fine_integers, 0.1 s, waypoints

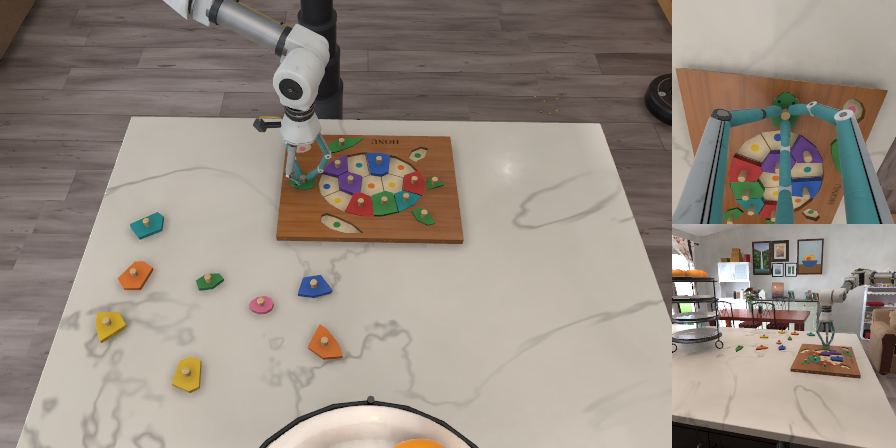R 271 -656 36, -4 2 -100, 3 100 2, 13, tips 0 -10 198, 11 7 199, -11 9 198. Base. Camera 697 -1412 1013, -25 55 -80, 91 41 0
27080,-65621,3567,-385,-31012,-334,1274,0,-1043,19833,1148,726,19883,-1118,891,19833,0,0,0

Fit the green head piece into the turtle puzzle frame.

26971,-65614,5021,-400,-30908,-505,3845,0,-2722,19935,2476,1455,19961,-2567,1519,19912,-99,-1,-3
